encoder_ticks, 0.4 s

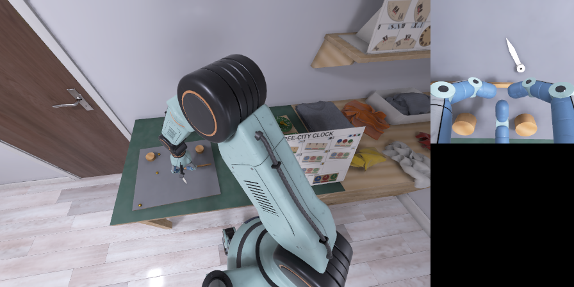R joints -40 39 107 -6 31 -19, 365 312 63, 0 -1 -100, 44 90 -1, 17, tips 0 -17 132, 14 8 133, -14 8 132. Torso joints 313. Base. Head -7 56. Camera 40 201 733, 56 -7 -83, -13 -99 0
1596,2488,3262,1976,2406,1834,17,0,-17,132,14,8,133,-14,8,132,313,0,0,2048,1964,2682

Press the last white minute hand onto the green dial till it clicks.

1556,2519,3243,1974,2390,1644,18,0,-17,132,15,9,133,-14,8,132,313,0,0,2048,1964,2682
